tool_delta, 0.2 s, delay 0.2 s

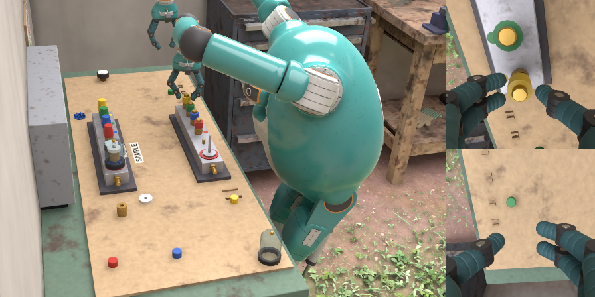R -166 772 1952, -1 100 0, -96 0 -27, 32, tips 0 -25 145, 12 24 146, -12 24 147. L -81 864 1751, 0 100 0, -100 0 -4, 30, tips 0 24 146, 12 -23 147, -12 -23 147. Base. Camera 973, 2 52 85, 100 -5 0

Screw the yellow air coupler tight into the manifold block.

R500500500500500500501t500499500i500500500m500500500 L501500503500500394498t500498500i500502500m500502500
